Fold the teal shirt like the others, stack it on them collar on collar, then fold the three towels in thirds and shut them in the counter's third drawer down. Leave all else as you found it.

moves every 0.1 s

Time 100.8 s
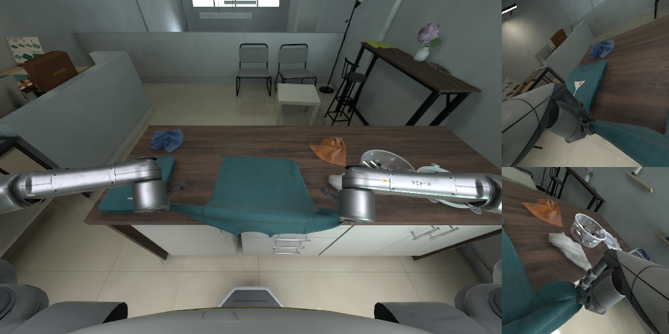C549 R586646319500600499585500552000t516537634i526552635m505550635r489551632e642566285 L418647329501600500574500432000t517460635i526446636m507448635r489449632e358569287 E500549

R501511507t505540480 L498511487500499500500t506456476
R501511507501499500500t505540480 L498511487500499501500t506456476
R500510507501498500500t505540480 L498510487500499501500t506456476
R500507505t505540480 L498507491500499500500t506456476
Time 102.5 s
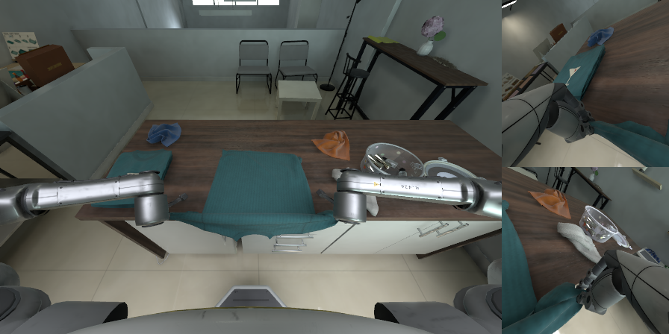C549 R586654323500600500584500554000t516537634i526552635m505550635r489551632e641570286 L417654324500600500575500434000t517460635i526446636m507448635r489449632e358573284 E500549

R500512499t505540480e501515501 L500512499t506456476e499516501
Rt505540480 Lt506456476
Rt505540480 Lt506456476
Rt505540480 Lt506456476
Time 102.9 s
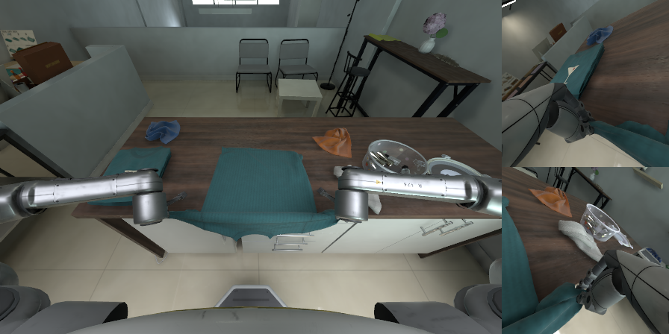C549 R586652323500600500584500554000t516537634i526552635m505550635r489551632e641569286 L417652324500600500575500434000t517460635i526446636m507448635r489449632e358572284 E500549

Rt505540480 Lt506456476
Rt505540480 Lt506456476
Rt505540480 Lt506456476
Rt505540480 Lt506456476
R500500500t505540480 L499500500t506456476
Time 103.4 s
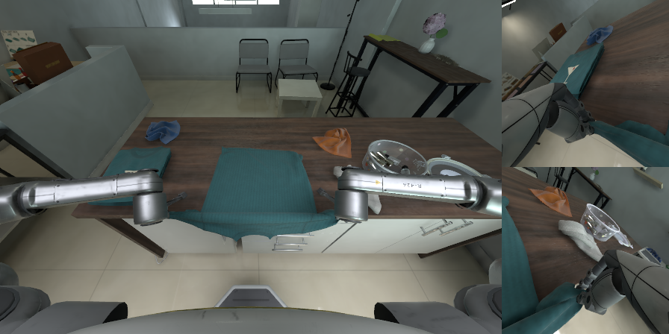C549 R586652323500600500584500554000t516537634i526552635m505550635r489551632e641569286 L417652324500600500575500434000t517460635i526446636m507448635r489449632e358573284 E500549

R500503506t505540480 L499502506t506456476
R499506514t505540480 L498505513t506456476
R499507518t505540480 L498507517t506456476
R499507519t505540480 L497508517t506456476
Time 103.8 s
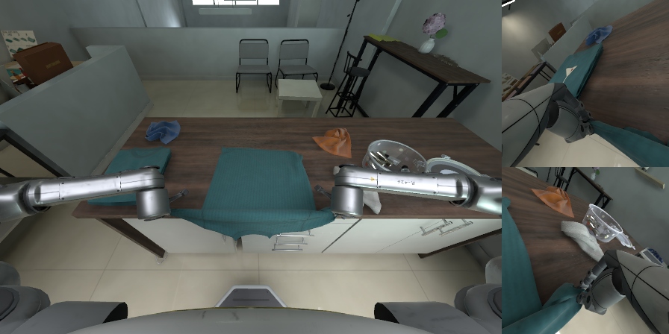C549 R586654328500600500584500554000t516537634i526552635m505550635r489551632e640571288 L417654329500600500575500434000t517460635i526446636m507448635r489449632e359573286 E500549

R499507518t505540480 L497507517t506456476
R498507517500501500500t505540480 L497507516t506456476
R498507516t505540480 L498506515t506456476
R498506515t505540480 L498506515t506456476
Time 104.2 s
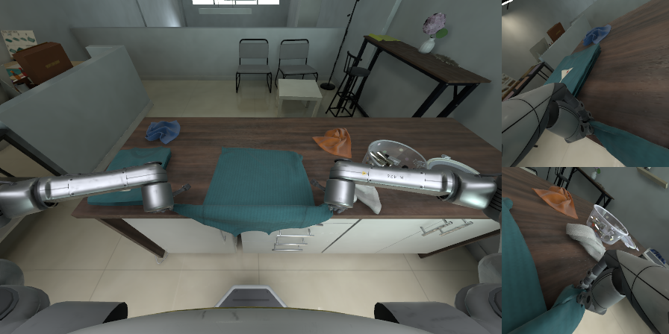C549 R585658335500600499585500553000t516537634i526552635m505550635r489551632e637573291 L416657336500600500575500434000t517460635i526446636m507448635r489449632e360575287 E500549

R498506515t505540480 L498506515t506456476
R498505516t505540480 L497506515500499500500t506456476
R498505516t505540480 L497506515t506456476
R498505514t505540480 L498505513t506456476
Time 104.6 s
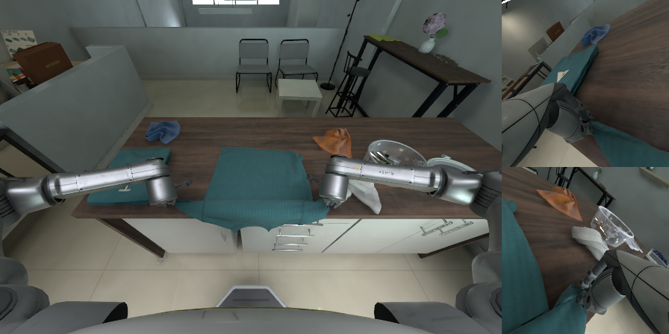C549 R584660342500600499585500553000t516537634i526552635m505550635r489551632e634575295 L415660343500600499575499434000t517460635i526446636m507448635r489449632e362576290 E500549

R499504509t505540480 L499503508t506456476
Rt505540480 Lt506456476
R500500499t505540480 Lt506456476
Rt505540480 Lt506456476
